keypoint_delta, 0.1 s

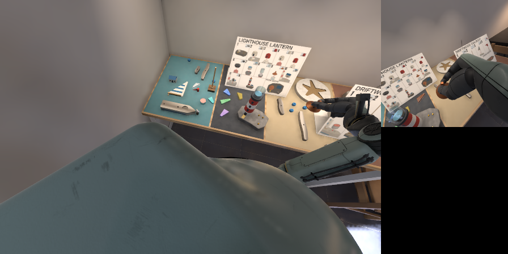R 517 467 347, -28 68 67, 93 0 38, 0, tips 21 42 148, 22 68 150, 8 54 76, -13 51 67. Base. Head 53 63. Camera 788, 0 89 46, 100 0 0

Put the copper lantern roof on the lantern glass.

R500500500500500500500500500t502519493i502482493m500500500r500499501 B501500548
